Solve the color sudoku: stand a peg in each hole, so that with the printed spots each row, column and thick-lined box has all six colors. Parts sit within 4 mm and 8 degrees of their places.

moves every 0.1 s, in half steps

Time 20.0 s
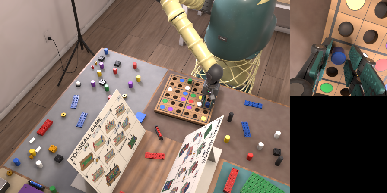C549 R582830525500600500406500535033e521713610

R502458500500500500523e496486514
R512438496496496502500e506470520
R530426492490492504500e518460518
R558432484486488504500e536460506
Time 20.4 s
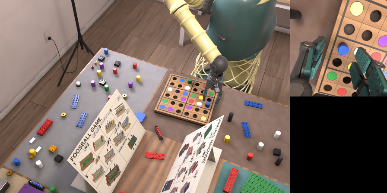C549 R587816524498600495405500531056e523707614

R582450478484486504500e554464490
R594472472482486506500e566470480
R602484470480484504500e574476474
R604494470478482504500e576480472
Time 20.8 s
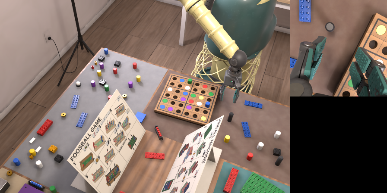C549 R608810518496598481402500519056e537700610

R604498466476482504500e576484472
R604498462476480502500e578486472
R604500460476480500500e578490474
R600500456474482500500e578494476
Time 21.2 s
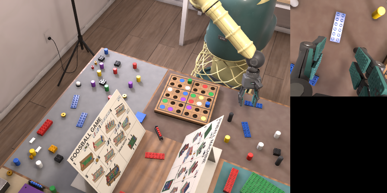C549 R631810509498593463400500505056e554697603

R598498452474482500500e578498476
R596498446476482498500e576504474
R594500442478482498500e574510472
R590508440478484498500e554532462
